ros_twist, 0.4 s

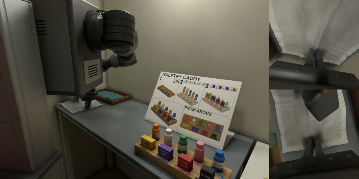R 515 106 818, 20 29 -94, 83 -56 0, 10. L 618 248 818, 19 29 -94, -83 55 0, 8. Camera -442 -410 1219, 95 18 -27, 19 -98 -1

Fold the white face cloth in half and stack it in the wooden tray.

right_twist: {linear: {x: 0.000, y: 0.000, z: 0.011}, angular: {x: 0.00, y: 0.01, z: 0.00}}
right_gripper: {position: 0.007}
left_twist: {linear: {x: -0.001, y: 0.000, z: 0.010}, angular: {x: 0.01, y: -0.01, z: 0.00}}
left_gripper: {position: 0.005}
